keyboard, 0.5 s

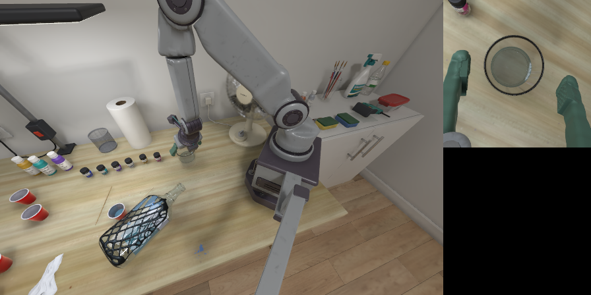R -144 426 423, -29 85 45, 84 0 55, 100. Camera 548, 0 71 70, 100 0 0

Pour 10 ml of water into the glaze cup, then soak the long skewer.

> a9 f59 w13
